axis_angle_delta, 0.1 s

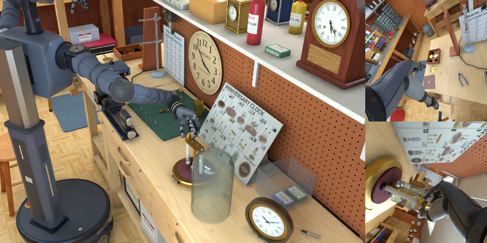R 91 -763 171, -89 -35 -29, 37 -93 0, 16, tips 15 24 125, 15 68 126, 6 43 73, -10 41 63, -21 39 58. L 541 175 456, 0 0 -100, -100 0 0, 96, tips 15 12 123, 21 -106 124, 4 -106 125, -13 -107 122, -28 -104 102. Base. Camera -1114 -1381 1111, 74 40 -54, 48 -88 0

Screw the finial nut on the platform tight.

right position: -0.1 0.1 0.1; rotation: 0.00 0.00 1.00 8.4; gripper: 1.7; thumb: 0.0 0.0 0.0; index: 0.0 0.0 -0.1; middle: 0.0 0.1 0.1; ring: 0.0 0.0 0.2; little: 0.0 0.0 0.1
left position: 0.0 0.0 0.0; rotation: -0.56 -0.82 0.11 0.1
base: 0.0 0.0 0.0
